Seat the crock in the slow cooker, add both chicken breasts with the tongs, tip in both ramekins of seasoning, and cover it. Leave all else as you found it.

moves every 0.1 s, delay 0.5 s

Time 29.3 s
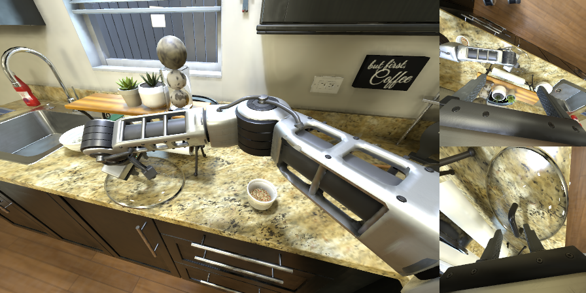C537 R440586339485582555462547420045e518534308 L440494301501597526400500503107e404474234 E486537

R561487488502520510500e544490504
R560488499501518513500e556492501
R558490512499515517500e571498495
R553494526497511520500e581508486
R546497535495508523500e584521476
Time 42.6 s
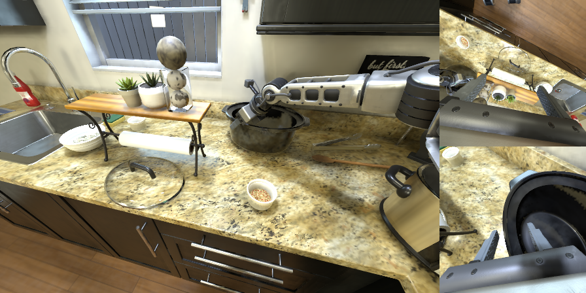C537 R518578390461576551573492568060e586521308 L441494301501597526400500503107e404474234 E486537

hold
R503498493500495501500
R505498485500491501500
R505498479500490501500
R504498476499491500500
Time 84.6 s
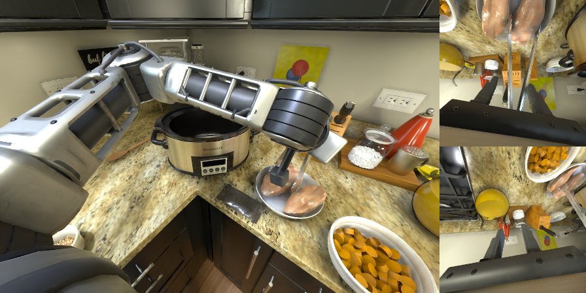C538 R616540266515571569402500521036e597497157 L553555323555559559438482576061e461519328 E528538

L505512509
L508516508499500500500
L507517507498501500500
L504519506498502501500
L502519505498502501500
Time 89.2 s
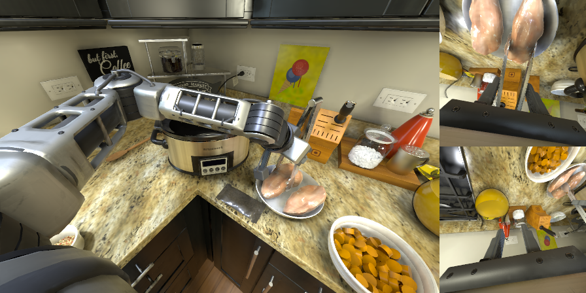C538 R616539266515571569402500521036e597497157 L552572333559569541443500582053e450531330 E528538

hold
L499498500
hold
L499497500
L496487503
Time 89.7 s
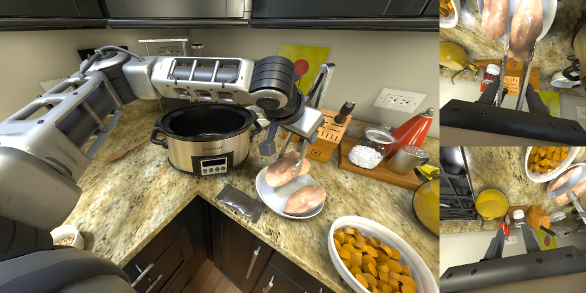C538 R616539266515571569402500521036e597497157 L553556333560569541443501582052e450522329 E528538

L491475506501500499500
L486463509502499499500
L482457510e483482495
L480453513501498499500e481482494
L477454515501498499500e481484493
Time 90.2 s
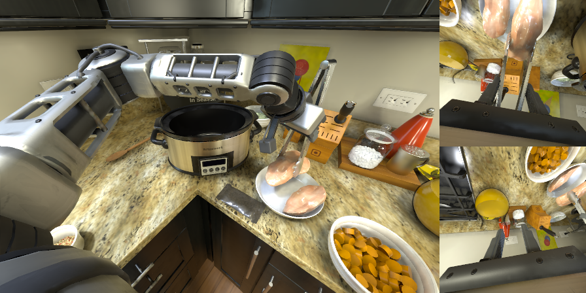C538 R616539266515571569402500521036e597497157 L552555333560569540443501582052e450521329 E528538

L472458518501498499500e478487492
L468462520501498499500
L464470523501497499500
L461478526501497499500
L458485528501497500500
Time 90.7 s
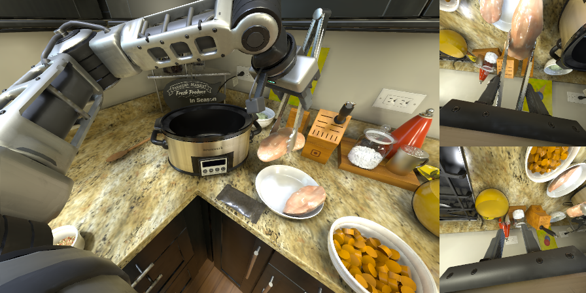C538 R616540266515571569402500521036e597497157 L544534339560568543441500581052e442514327 E528538

L456491528501496500500
L455495528500496500500e471509489
L455498528500497500500e472509488
L456498529500497499500e475508488
L457501528500496500500
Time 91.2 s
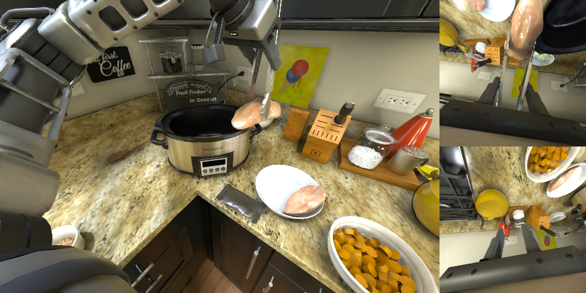C538 R616540266515571569402500521036e597497157 L525518351558567546438500578052e429511322 E528538

L460508527501496500500
L466517524500497500500
L477528518
L489536512500499501500
L496539507500500501500
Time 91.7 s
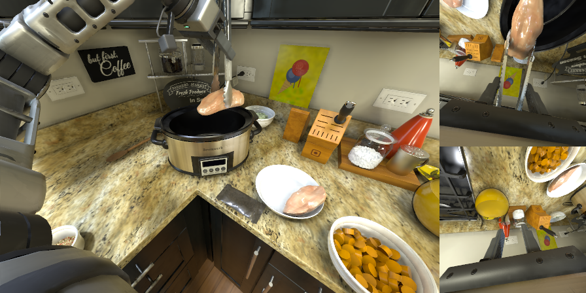C538 R616540266515571569402500521036e597497157 L501517367555567550433500574052e414516317 E528538

L499537505
L499534503499500500500
L499531501
L500529500
L500529499
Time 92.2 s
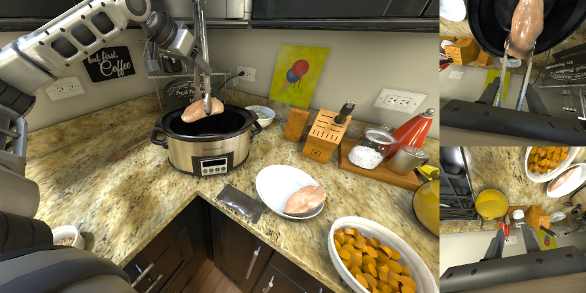C538 R616540266515571569402500521036e597497157 L488531378553567552430499572052e405523312 E528538

L500529499
L500528499
L499526498e497503496
L497522497e495501495
L494513494501500499500
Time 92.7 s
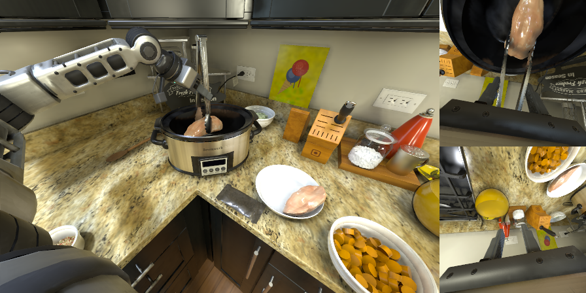C538 R616540266515571569402500521036e597497157 L487549379553568551430500572052e402529310 E528538

L492505492502500499500
L494502494
hold
L500502500
hold
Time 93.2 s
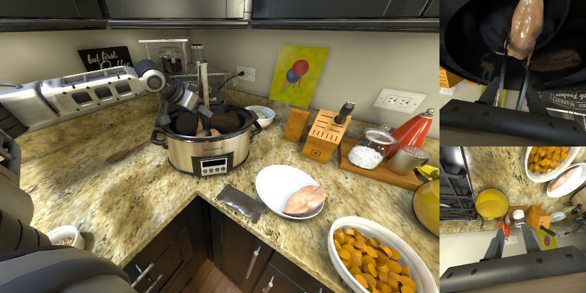C538 R616540266515571569402500521036e597497157 L487564378553568551430500572052e400532308 E528538

hold
L498500498501500498500
L496500496502500497505
L495500496503500497500
L497500496502500497509
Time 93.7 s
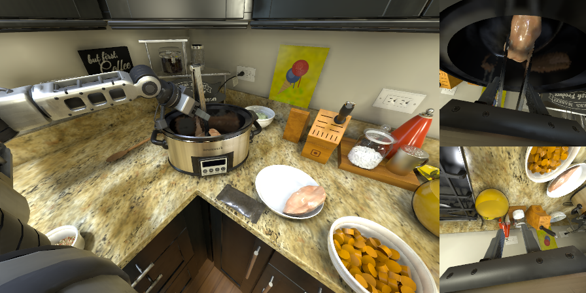C538 R616540266515571569402500521036e597497157 L485565377553566552430499572052e397532306 E528538

L498499498501500498500
L499499499501500499510
hold
L500499499501500499490
L499499499501500499493
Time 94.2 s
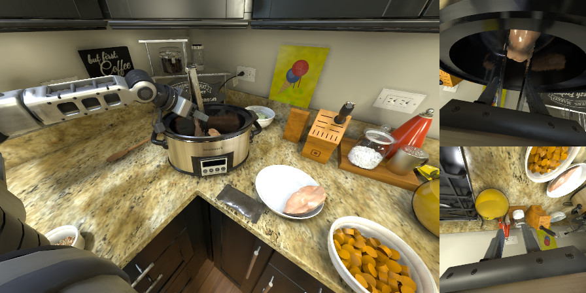C538 R616540266515571569402500521036e597497157 L484565375556563555430500572057e395533303 E528538

L499499499
L499492499
L500484500
L500480500
L500480499
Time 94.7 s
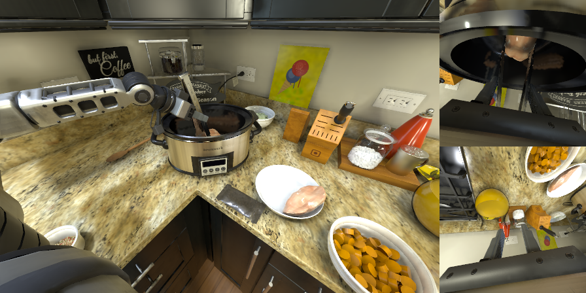C538 R616540266515571569402500521036e597497157 L483564375557560556430500572060e394533302 E528538

L499482499501500499500
L500485500
L500491500
hold
hold
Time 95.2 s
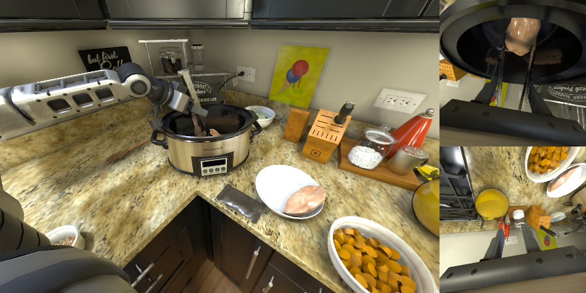C538 R616540266515571569402500521036e597497157 L483558374557560556430500572060e393532301 E528538

hold
hold
hold
hold
hold
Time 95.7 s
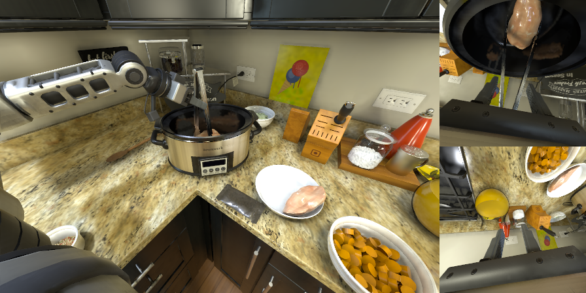C538 R616540266515571569402500521036e597497157 L483553374558559556430500572060e393532301 E528538

hold
hold
hold
hold
L504501503497499504503
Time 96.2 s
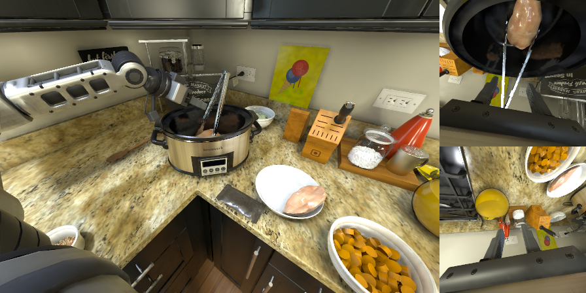C538 R616540266515571569402500521036e597497157 L483553374558559556430500572060e393532301 E528538

L510503507494498509509
L517504512491497513500
L520506515489496517503
L522508515487496519500e551485538
L523511515487495520500e557481534
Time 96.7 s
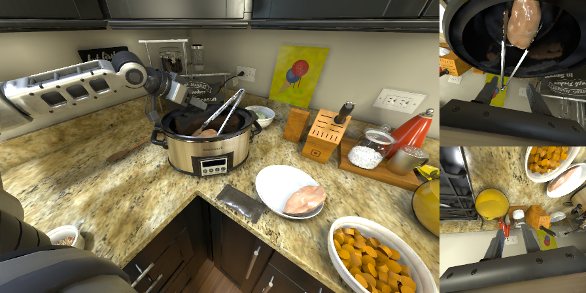C538 R616540266515571569402500521036e597497157 L483553374557560556430500572062e393532301 E528538

L523512515487495521500
L523514515487495520500
L521514514488496518500
L518513512490496517500
L513510509492497513500
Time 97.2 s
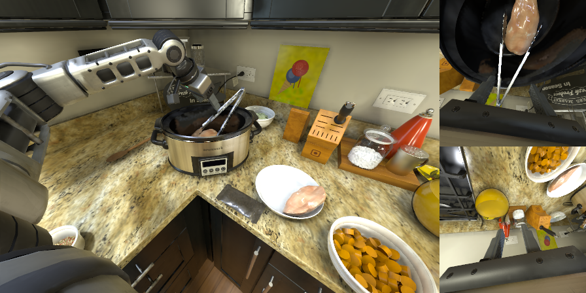C538 R616540266515571569402500522036e597497157 L493557381533583545427493568072e412527317 E528538

L509506506495498508500
L504503503498499504500
hold
hold
L499508503
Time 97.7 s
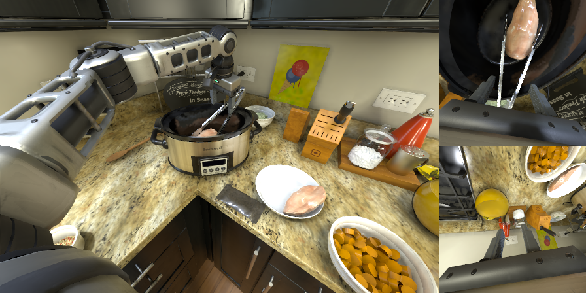C538 R616540266515571569402500522036e597497157 L504563388499597526426482565072e446521328 E528538

L499516505
L499518505
L499515504501500499500
L500512503
L499510502
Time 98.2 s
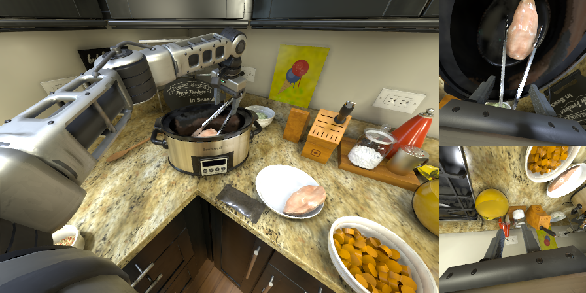C538 R616540266515571569402500521036e597497157 L505565390493597522426480565072e457521329 E528538

L500509502
L500509502499500500482
L500509502498500500500
L502509499
hold
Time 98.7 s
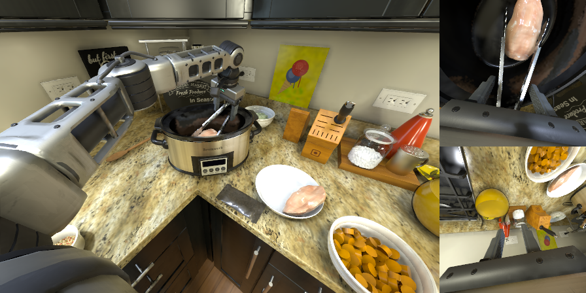C538 R616540266515570569402500521036e597497157 L505572392494597524426480564072e456525329 E528538

L502509499498501499496
hold
L502509500
hold
hold
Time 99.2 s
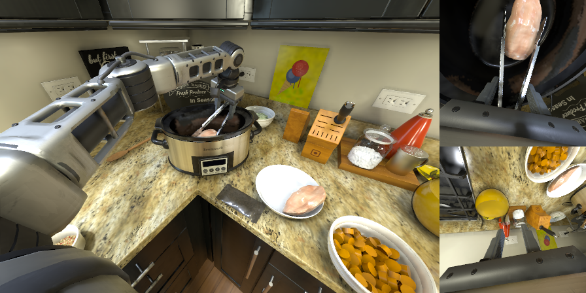C538 R616540266515570569402500521036e597497157 L504572393493597525426478563057e456525330 E528538

L502505500497501499505
L502501499
L502497498
L501492497
L500487496
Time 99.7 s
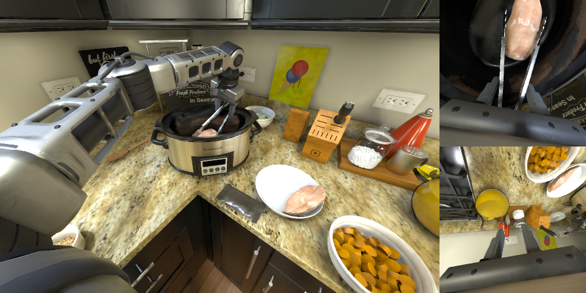C538 R616540266515570569402500521036e597497157 L504572393493596525426478564056e456525330 E528538

L499485494
L500484494
L499484494
L499487494e497489499
L499491495e497492499
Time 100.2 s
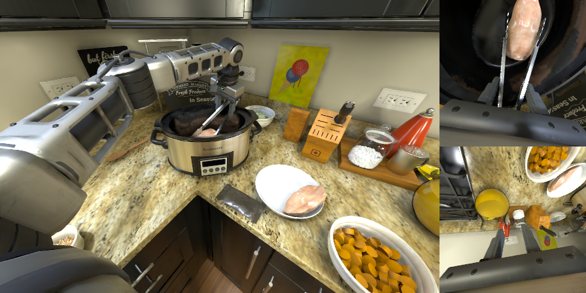C538 R616540266515571569402500521036e597497157 L504570391494597523426480565054e456524329 E528538

hold
hold
hold
hold
L500500500500500500490
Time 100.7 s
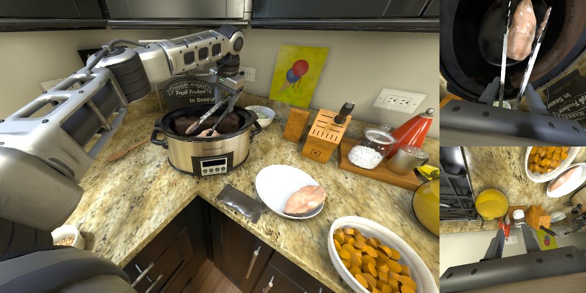C538 R616540266515571569402500521036e597497157 L504562388494597523426480565052e454520329 E528538

hold
L500499500500500500490
L500499499500500500490
L500499499500500500490
L500499500500500500490
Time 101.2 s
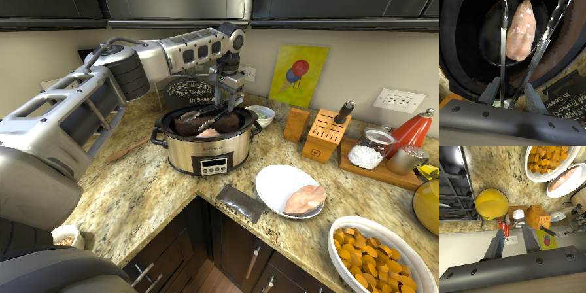C538 R616540266515571569402500521036e597497157 L504562388494597523426480565051e453519328 E528538

L500499500500500500490
L500499500500500500490
L500499500500500500490
L500500500500500500492
L500500500500500500492
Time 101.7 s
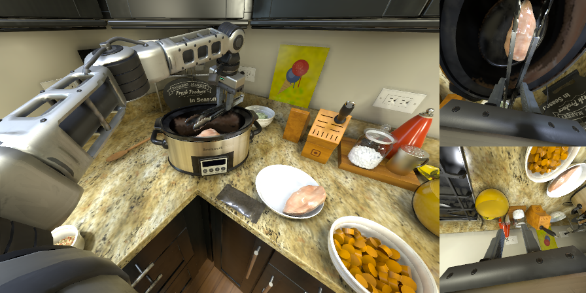C538 R616540266515571569402500521036e597497157 L504562388494597523426481565025e453519328 E528538

L500500500500500500492
hold
hold
hold
hold
L501490493496502497500
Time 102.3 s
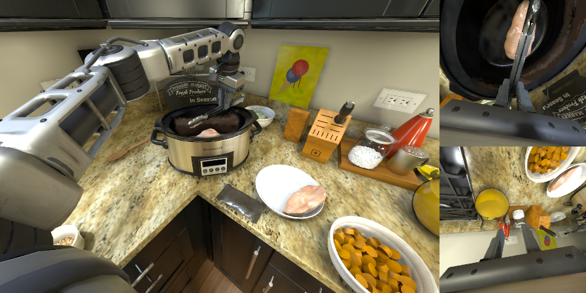C538 R616540266515571569402500521036e597497157 L504561388494597523426481565016e453519328 E528538

L503481485492504493500
L506475480491505492500
L511475477491505492500
L523479472495504494500
L534483468500503495500
L541487466504502495500e505492498
L543489467506501494500
L546495472509501490500
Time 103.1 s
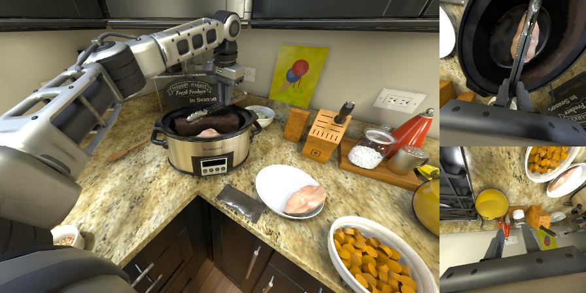C538 R616540266515571569402500521036e597497157 L506555383503599514428492569016e452517328 E528538

L548501478513501486500
L546508486516500483500
L544511492518499481500
L543513494518499480500e500514503
L542513494519500479500e502512502
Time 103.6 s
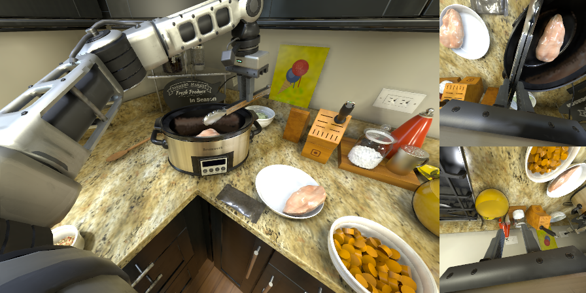C538 R616540266515571569402500521036e597497157 L523546366514598515432499573016e454514327 E528538

L538510490519502479500e502515502
L532507483517505480500e500522503
L521502473515510480500e490524503
L510499465513514481500
L498501462512515483500
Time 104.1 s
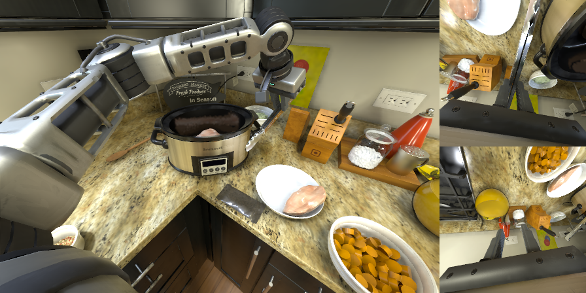C538 R616540266515571569402500521036e597497157 L548550358542580542431499572016e454519328 E528538

L490504464512514484500
L485509471511510484500
L484514479509506485500
L485515486507503487500
L487513492506501490500e483528489
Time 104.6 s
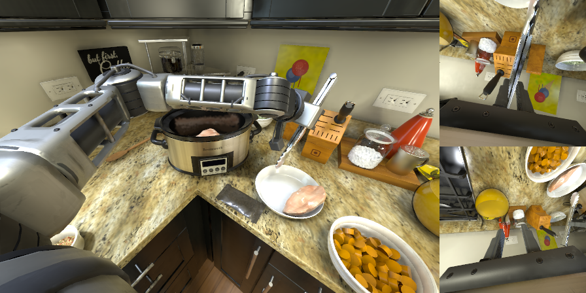C538 R616540266515571569402500521036e597497157 L562553346573544552441501581016e451530330 E528538

L492507496
hold
hold
hold
L496502499502500495500
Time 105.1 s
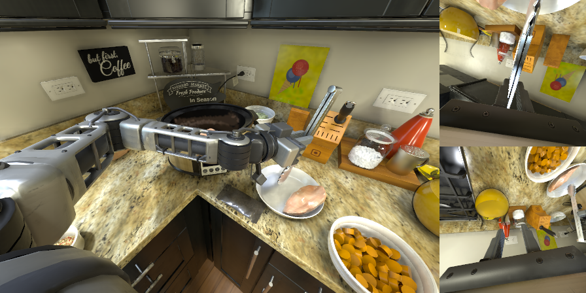C538 R616539266515571569402500521036e597497157 L555558332589512544455500589016e436551326 E528538

L492504498505500490500
L489506497506499488500
L489506496506500488500
L491506496505500490500
L493505496503500494516
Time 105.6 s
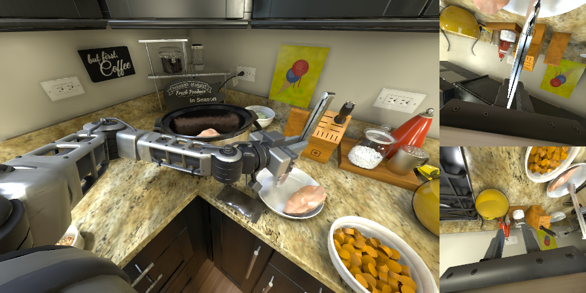C538 R616540266515571569402500521036e597497157 L553560331589506545455500590016e434554324 E528538

L496503497
L499502499
L500502500500500501497
L500503501499500503500
L500503501496500507500
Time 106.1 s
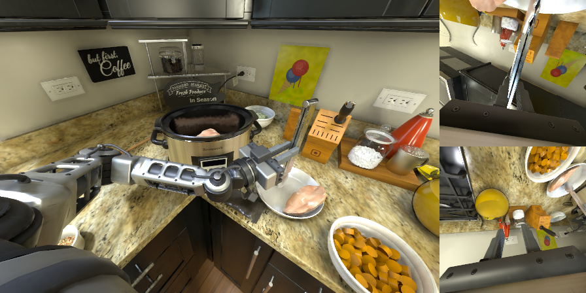C538 R616540266515571569402500521036e597497157 L548564329588485544455500589016e428568316 E528538

L500503500494500511500
L500502500493500514500
L500502500492500515500
L500502500492500516500e506467515
L500503500492500516500
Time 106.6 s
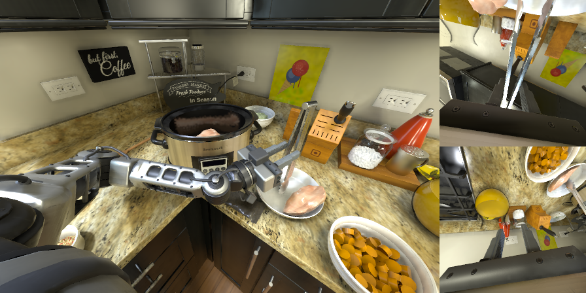C538 R616540266515570569402500521036e597497157 L547565329589487544455500589031e427569316 E528538

L500503500492500516500
L500503500492500516500
L500503500491500516500
L500503500491500516500
L500503499492500516500
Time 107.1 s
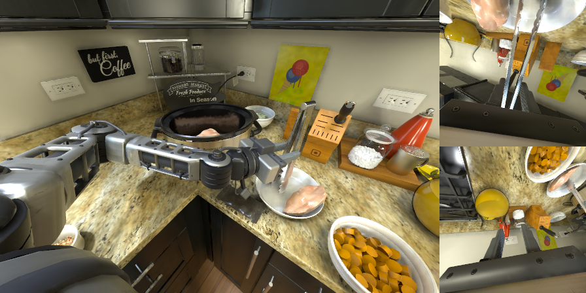C538 R616539266515571569402500521036e597497157 L547565329588517544455500589031e429555322 E528538

Re500499500 L499503499492500516500e514471504
L499502499493500513500
L500502499494500510500
hold
hold
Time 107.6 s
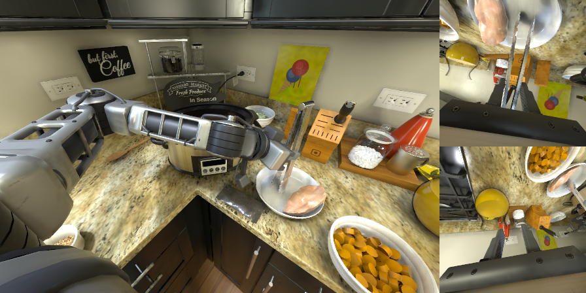C538 R616539266515570569402500521036e597497157 L547567329580546540455500589031e434539327 E528538

L500500500500500500500
hold
hold
L494501497499500501500
L490501494499500502517
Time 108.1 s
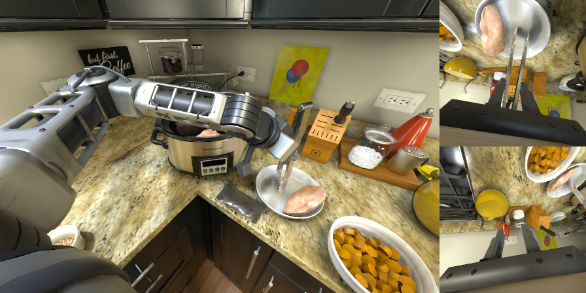C538 R616540266515571569402500521036e597497157 L547568328568565534455500589031e440529329 E528538

L492501495499500502500
L498501498499500501531
L501500499500500500500
hold
L500500499
hold
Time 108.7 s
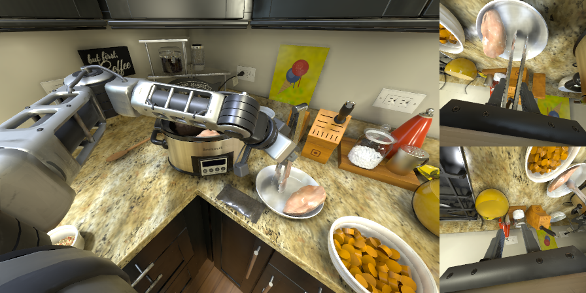C538 R616540266515571569402500521036e597497157 L544568327567567533455500589033e438529328 E528538

hold
hold
L500500501500500500491
L500500503
hold
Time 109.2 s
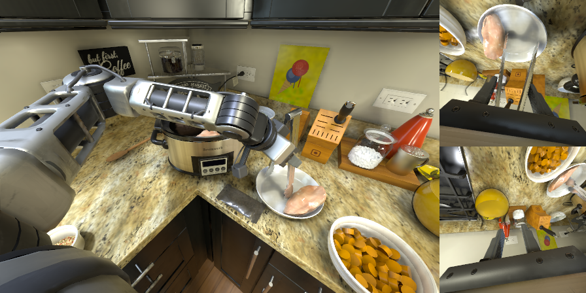C538 R616540266515571569402500521036e597497157 L544568326566567533455500589064e438529328 E528538

L500499501500500500497
L500496500
L500492500
L500490500
L500490500
L500494500
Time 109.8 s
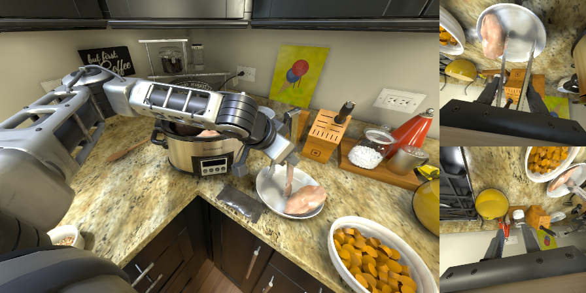C538 R616540266515571569402500521036e597497157 L544568327566567533455500589053e438529328 E528538

hold
hold
hold
L500499500500500500506
L500497500
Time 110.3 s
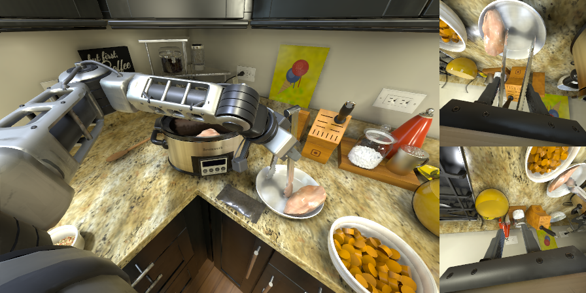C538 R616540266515571569402500521036e597497157 L544564327566567533455500589053e438527328 E528538

L499493499
L498489499
L498490499
L499494500
L500498500
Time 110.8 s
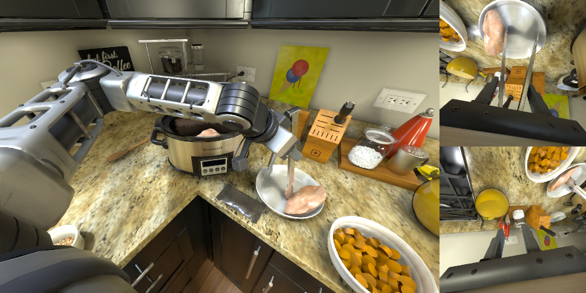C538 R616540266515571569402500521036e597497157 L544564327566567533455500589059e438527328 E528538

hold
L500500500500500500486
hold
hold
hold
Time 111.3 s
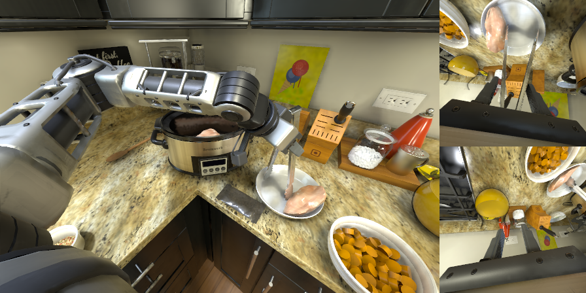C538 R616540266515571569402500521036e597497157 L543560327566567533455500589059e437525328 E528538

L500500500
L500495500
L500491500
L500488500
L500488500e499492499
L500492500e499493499
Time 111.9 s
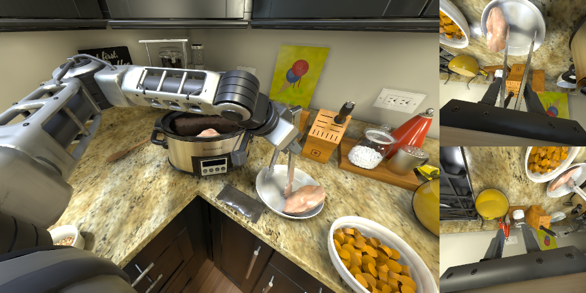C538 R616540266515571569402500521036e597497157 L543559327566567533455500589046e437524328 E528538

hold
hold
hold
hold
hold
